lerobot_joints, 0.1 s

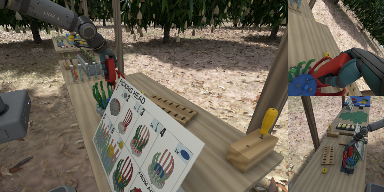R joints 62 31 66 105 -9 28 -32, 533 14 256, 3 3 -100, 86 51 4, 35, tips 12 15 104, 20 63 105, 6 63 105. Torso joints 590. Base. Camera 327 -677 479, 44 77 -46, 87 -49 0
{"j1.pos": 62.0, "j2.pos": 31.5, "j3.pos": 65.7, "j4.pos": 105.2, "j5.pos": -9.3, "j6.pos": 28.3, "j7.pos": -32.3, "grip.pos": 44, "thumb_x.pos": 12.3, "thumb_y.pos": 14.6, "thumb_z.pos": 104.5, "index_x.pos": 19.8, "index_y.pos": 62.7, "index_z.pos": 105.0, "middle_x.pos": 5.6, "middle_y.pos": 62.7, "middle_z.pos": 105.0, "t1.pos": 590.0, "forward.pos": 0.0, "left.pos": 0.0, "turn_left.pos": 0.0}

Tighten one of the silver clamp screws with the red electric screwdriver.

{"j1.pos": 61.7, "j2.pos": 31.8, "j3.pos": 65.2, "j4.pos": 105.4, "j5.pos": -9.5, "j6.pos": 28.0, "j7.pos": -32.2, "grip.pos": 26, "thumb_x.pos": 16.5, "thumb_y.pos": 52.7, "thumb_z.pos": 89.6, "index_x.pos": 18.3, "index_y.pos": 42.2, "index_z.pos": 99.1, "middle_x.pos": 4.3, "middle_y.pos": 43.0, "middle_z.pos": 98.0, "t1.pos": 589.6, "forward.pos": 0.1, "left.pos": -0.1, "turn_left.pos": 0.0}
